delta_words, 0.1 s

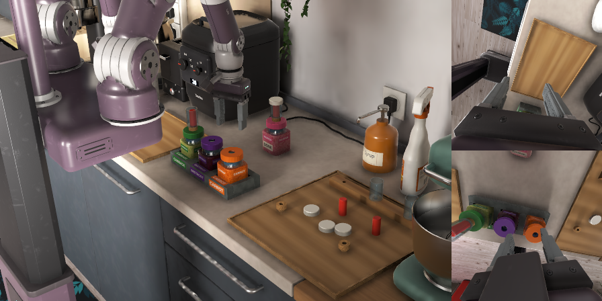R -18 737 1601, -1 100 1, 86 1 -51, 56. L -337 735 1849, 0 100 -1, 70 1 71, 69. Base. Camera 914, -2 46 89, 100 5 0

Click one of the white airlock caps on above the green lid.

R right 37 down 16 near 36 cw 7 L right 0 B500500500
